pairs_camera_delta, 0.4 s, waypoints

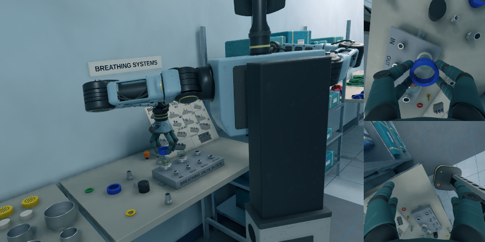R 443 -125 1233, 9 96 25, 27 22 -94, 112, tips 19 -66 131, 19 66 131, -19 66 131, -19 -66 131. L -75 124 1107, 9 96 25, -89 -4 45, 41, tips 19 28 131, 19 -29 131, -19 -29 131, -19 29 131. Base. Camera 525, -9 -96 -25

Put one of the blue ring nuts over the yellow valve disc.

R: position x=+0 y=+0 z=+0 index index_x=+0 index_y=+0 index_z=+0 | L: position x=-1 y=+14 z=+2 rotation rx=-0.1 ry=+0.1 rz=-0.1 grip=-15 thumb thumb_x=+0 thumb_y=-6 thumb_z=-1 index index_x=+0 index_y=+9 index_z=-2 middle middle_x=+0 middle_y=+11 middle_z=-2 ring ring_x=+0 ring_y=-10 ring_z=-2 | base forward=+0 left=+0 turn_left=+0.0
